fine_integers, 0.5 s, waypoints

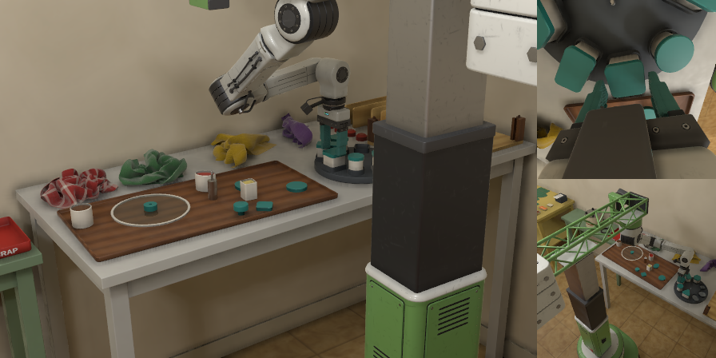R 628 -288 87, 0 0 -100, -100 -5 0, 63. Base. Camera -1069 922 810, 80 -47 -37, -51 -86 -3
62768,-28777,8683,22781,-21588,55,6313,0,0,0

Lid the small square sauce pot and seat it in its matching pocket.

59413,-19117,9043,25692,-18046,-27,5513,14,20,-1
